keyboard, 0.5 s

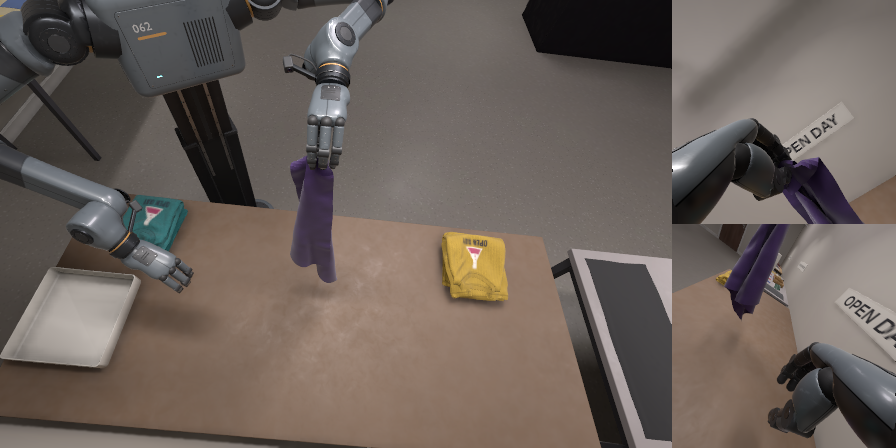R -351 799 288, 8 100 -4, 90 -9 -42, 35, tips 16 21 124, 26 72 125, 6 73 125, -15 73 121. L -1 458 396, -4 85 -53, 2 53 85, 0, tips 17 -45 120, 25 -59 124, 6 -58 123, -13 -54 121. Base. Camera 1085, 6 87 49, 100 -7 0

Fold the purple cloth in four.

R> x1
